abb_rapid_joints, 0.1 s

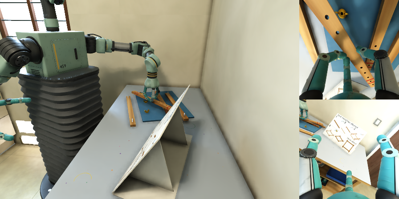R joints -35 27 64 132 -82 71 -155, 295 -396 243, 86 50 -7, 50 -86 -4, 142, tips 0 -82 147, 71 41 147, -71 41 147. L joints 82 49 -93 105 -128 99 95, 480 257 68, 0 0 -100, 36 93 0, 21, tips 0 28 146, 7 -12 141, -6 -12 141. Torso joints 382. Base. Camera 893 -623 500, -40 82 -41, 90 44 1
T_ROB_R: MoveAbsJ [-35.5,27.5,64.1,131.9,-82.5,70.9,-155.3], vmax, fine, tool0;
T_ROB_R: g_MoveTo 142.1;
T_ROB_R: Set_thumb [0.0,-81.8,146.7];
T_ROB_R: Set_index [70.7,40.8,146.7];
T_ROB_R: Set_middle [-70.7,40.8,146.7];
T_ROB_L: MoveAbsJ [81.6,48.5,-92.8,104.6,-128.3,99.3,95.2], vmax, fine, tool0;
T_ROB_L: g_MoveTo 20.8;
T_ROB_L: Set_thumb [0.0,28.1,146.0];
T_ROB_L: Set_index [6.5,-12.0,141.0];
T_ROB_L: Set_middle [-6.4,-11.9,140.7];
Set_torso [381.5];
Set_base [0.0,0.0,0.0];

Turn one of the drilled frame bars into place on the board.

T_ROB_L: MoveAbsJ [79.4,42.6,-89.3,102.2,-131.4,103.1,116.1], vmax, fine, tool0;
T_ROB_L: g_MoveTo 5.8;
T_ROB_L: Set_thumb [0.0,2.0,133.8];
T_ROB_L: Set_index [-5.2,2.5,130.4];
T_ROB_L: Set_middle [5.2,2.5,130.2];
